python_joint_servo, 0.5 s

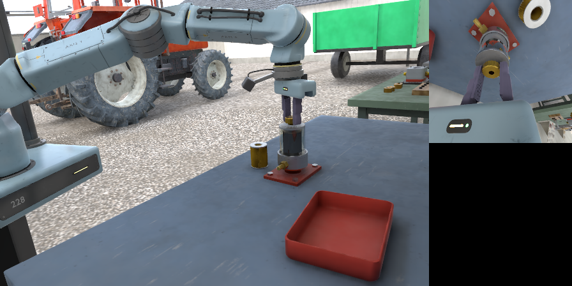R joints 139 -71 126 44 21 98 -68, 693 299 139, 0 0 -100, -70 71 0, 29. Torso joints 585. Base. Camera 850 -453 324, -41 86 -30, 91 40 -9
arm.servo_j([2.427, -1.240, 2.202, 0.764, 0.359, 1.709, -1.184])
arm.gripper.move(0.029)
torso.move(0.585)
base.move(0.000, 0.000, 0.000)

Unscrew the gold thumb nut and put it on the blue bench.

arm.servo_j([2.467, -1.154, 2.413, 0.853, 0.204, 1.582, -2.170])
arm.gripper.move(0.000)
